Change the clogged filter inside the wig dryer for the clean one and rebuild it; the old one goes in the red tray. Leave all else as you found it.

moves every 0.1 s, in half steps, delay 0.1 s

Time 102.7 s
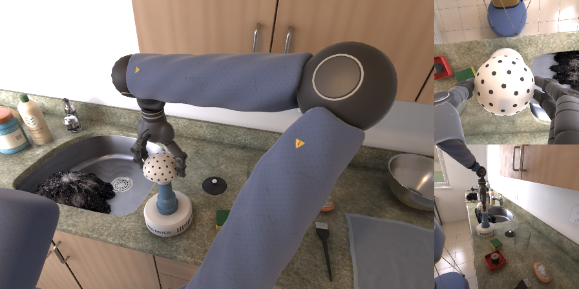C538 R458646407501600500408501539112t500428676i515562678m485563678e540541331

R496486497t500497500i500504500m500504500
R496470497t500495500i500508500m500507500e494490485
R495442496t500489500i500515500m500514500e487478471
R495418491t500487501i500519501m500520500e480472458
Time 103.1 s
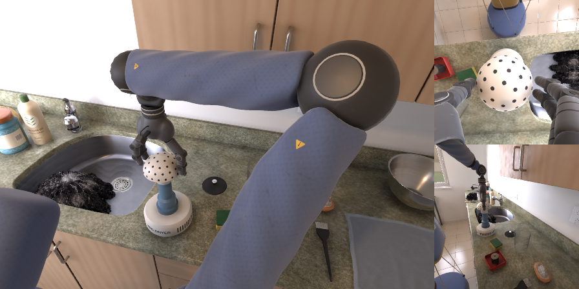C538 R458642407501600500408501539122t500424677i515568678m485568678e539540329

R491414475t500489501i500518500m500520500e481472451
R486422457500498500500t500494501i500512500e487474446
R481442431t500495499e504482444
R478464412500496500500t500497499e518492445
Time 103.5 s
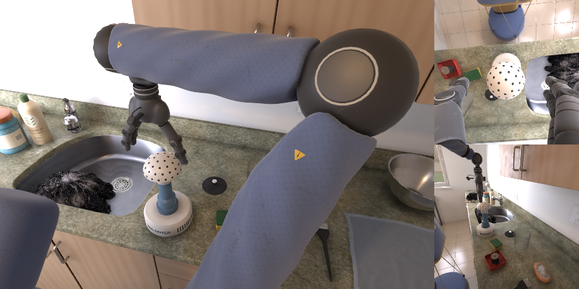C538 R457624400500600500408500539152t500411677i515590678m485591678e535534319

R481482413e524500456
R482492428498496501500e524506469
R485498451
R490500469
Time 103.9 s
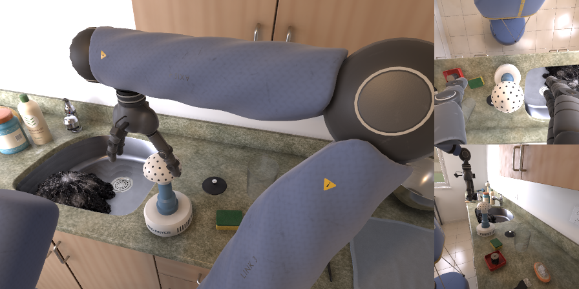C538 R453621383500600501407500536152t500408676i515591678m485591678e539533308

hold
R494500494
hold
hold
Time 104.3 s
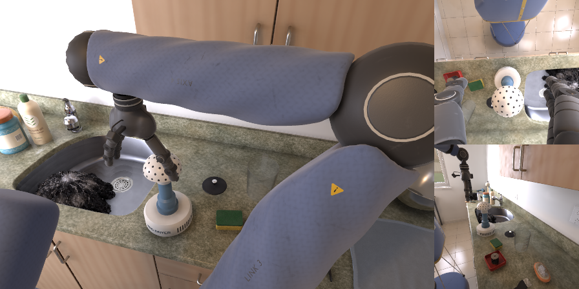C538 R452621381500600500407500536152t500408676i515591678m485591678e541534307

hold
hold
hold
R497498499
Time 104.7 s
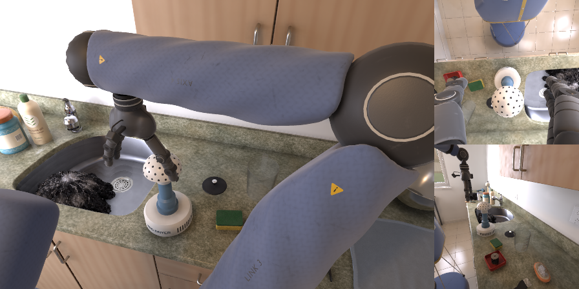C538 R452621381500600500407500536152t500408676i515591678m485591678e541534307

hold
hold
hold
hold
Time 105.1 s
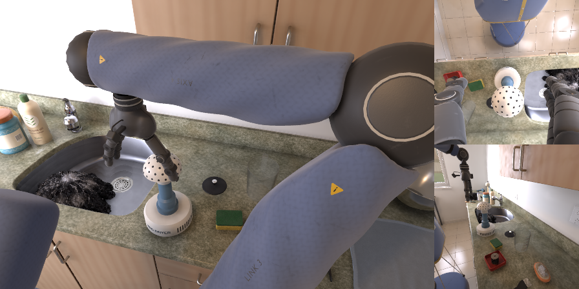C538 R452621381500600500407500536152t500408676i515591678m485591678e541534307

done
